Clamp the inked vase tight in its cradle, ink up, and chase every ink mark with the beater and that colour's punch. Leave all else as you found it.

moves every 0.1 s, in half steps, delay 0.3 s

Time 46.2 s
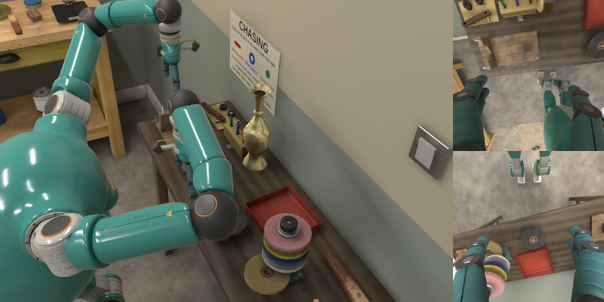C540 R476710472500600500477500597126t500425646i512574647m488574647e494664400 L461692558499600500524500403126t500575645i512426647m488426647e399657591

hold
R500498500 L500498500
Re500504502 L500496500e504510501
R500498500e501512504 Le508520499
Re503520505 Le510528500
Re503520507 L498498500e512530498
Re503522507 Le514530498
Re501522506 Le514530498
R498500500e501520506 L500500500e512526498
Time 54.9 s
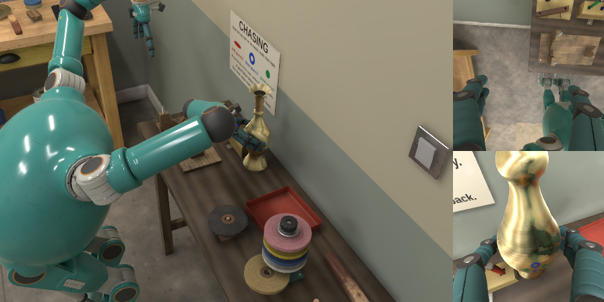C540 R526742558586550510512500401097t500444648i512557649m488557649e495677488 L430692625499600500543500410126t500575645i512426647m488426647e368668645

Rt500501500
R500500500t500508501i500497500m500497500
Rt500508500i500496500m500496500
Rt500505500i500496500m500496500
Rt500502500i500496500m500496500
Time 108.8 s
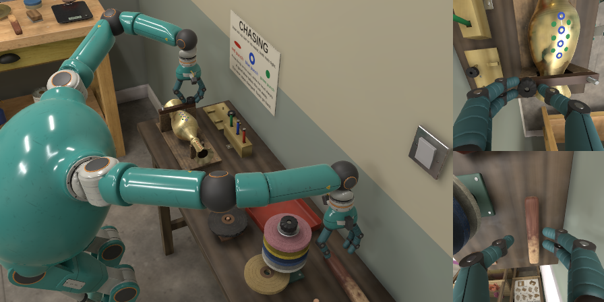C540 R574748444507598481593500536046t500468645i512531646m488531647e496689440 L468741612500600501407500463032t500525645i512476646m488475647e401681645

L500500498500392500500
L502500498500392500500e499488496
L502500500500390500500
L502500500500390500500
L500500500498390500500e499488496
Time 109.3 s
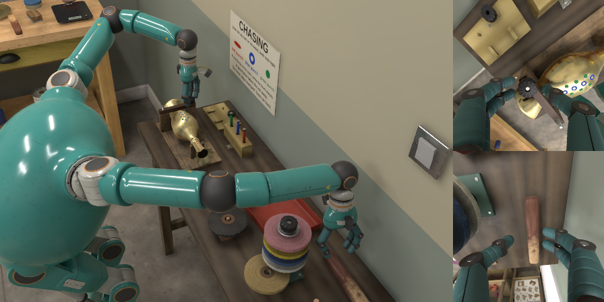C540 R574748444507598481593500536046t500468645i512531646m488531647e496689440 L468741612500600500483500402042t500530645i512471646m488471647e401679644

L500500500498390500500
L502498500500392500500
L502500500500392500500e501488494
L502500502500390500500
L500500502500390500500
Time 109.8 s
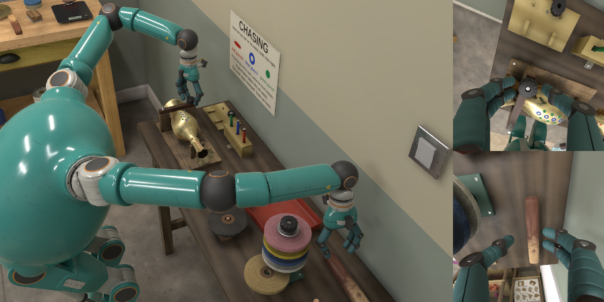C540 R574748444507598481593500536046t500468645i512531646m488531647e496689440 L468741612500600500575500434042t500530645i512471646m488471647e401676643

L500500500500390500500e499490496
L500500500498392500500
L500500502498392500500e497484493
L498500502500390500500
L498500500500390500500
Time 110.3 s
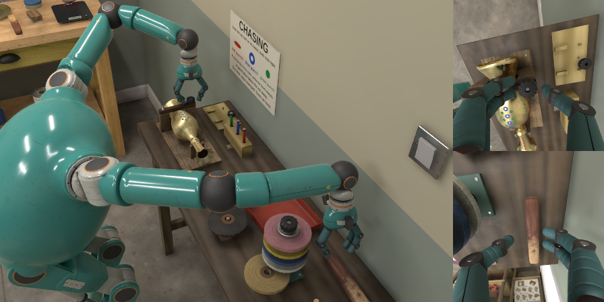C540 R574748444507598481593500536046t500468645i512531646m488531647e496689440 L469741612500600500596500529042t500530645i512471646m488471647e401673641

L498502500500390500500
L500500502500390500500
L500500500500392500500e499484492
L498500500498392500500
L498498500498390500500
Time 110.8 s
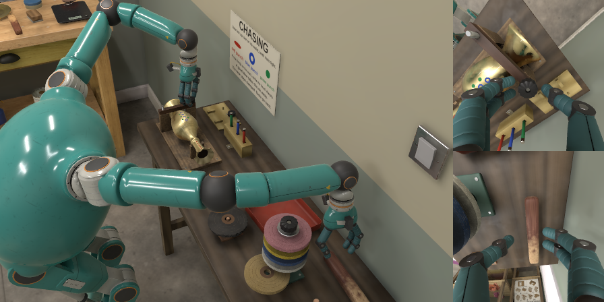C540 R574748444507598481593500536046t500468645i512531646m488531647e496689440 L468741613500600500526500596042t500530645i512471646m488471647e400670640

L498500500500398500500e499486492
L500500498500436500500
L500500498500476500500
hold
hold
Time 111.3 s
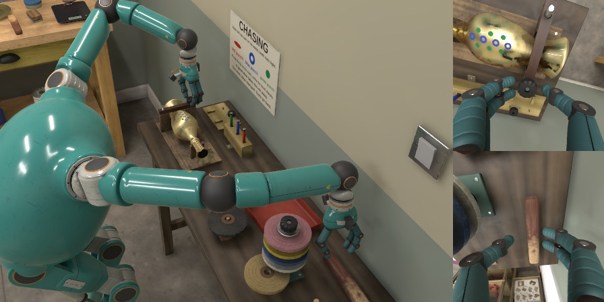C540 R574748444507598481593500536046t500468645i512531646m488531647e496689440 L468741613500600500434500575042t500530645i512471646m488471647e400666638

L500500502500508500500t500496500i500503500m500504500
L500500500500518500500t500488500i500511500m500512500
L500500500500534500500t500488500
L500500500500552500500t500495500i500510500m500505500
L502500500500576500500t500501500i500504501e499506504
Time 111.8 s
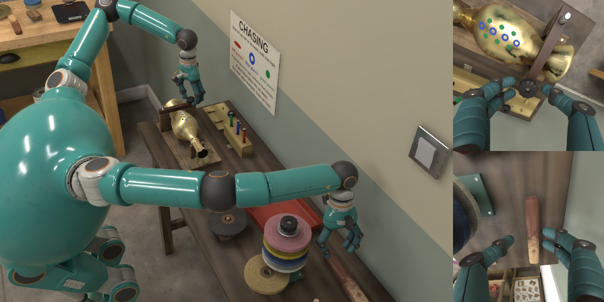C540 R574748444507598481593500536046t500468645i512531646m488531647e496689440 L468741613500600500427500569041t500529645i512471646m488472647e400666638

L502502500500596500500t500493497i500503499m500505498
L502500500500604500500t500481493i500510496m500514495
L502500502502606500500t500474489i500516493m500519493
L502500500502606500500t500473487i500518492m500521492e501508504
L500500498500608500500t500476489i500517494m500520493
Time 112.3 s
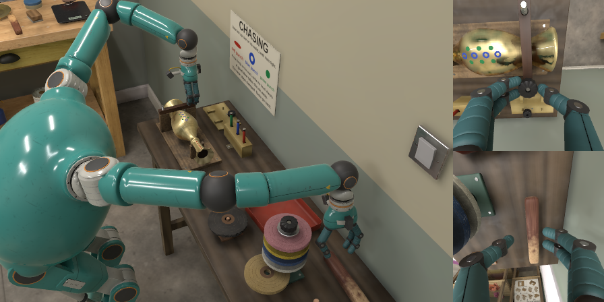C540 R574748444507598481593500536046t500468645i512531646m488531647e496689440 L468741613500600500476500597025t500522646i512481647m488480647e400668639

L500500498500608500500t500473487i500519492m500522491
L500500498500606500500t500470485i500521491m500524490e501510504
L500500498500606500500t500469484i500522491m500525490
L500500498502606500500
L500500498502606500500t500470484m500524490e499508504
